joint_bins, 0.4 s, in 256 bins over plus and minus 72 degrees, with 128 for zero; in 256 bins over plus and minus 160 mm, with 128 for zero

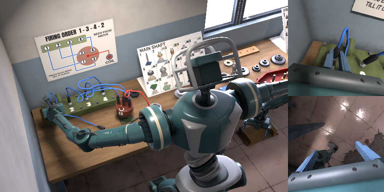R joints 48 101 -115 124 -135 35 -90, 137 -431 694, 0 0 -100, -70 -71 0, 110. L joints 47 56 -49 46 110 -20 -45, 649 585 845, 88 4 -47, 3 -100 -2, 16. Torso joints 360. Base. Camera -785 543 2211, 67 -24 -70, -37 -93 -3

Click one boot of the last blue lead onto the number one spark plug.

128 128 128 128 128 127 128 255 130 133 124 135 123 129 138 0 128 128 128 128
